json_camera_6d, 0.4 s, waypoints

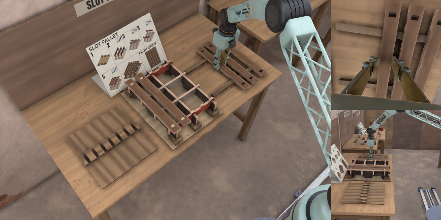R 320 -273 1801, 0 56 83, 77 -52 36, 44. Base. Camera 2171, 1 -56 -83
{"arm": {"position": [0.320, -0.273, 1.801], "rotation": [-0.637, -0.639, 0.432, 0.771, -0.524, 0.361], "gripper": 0.044}, "base": [0.000, 0.000, 0.000]}

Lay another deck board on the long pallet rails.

{"arm": {"position": [0.308, -0.297, 1.749], "rotation": [-0.637, -0.639, 0.432, 0.771, -0.524, 0.361], "gripper": 0.035}, "base": [0.000, 0.000, 0.000]}
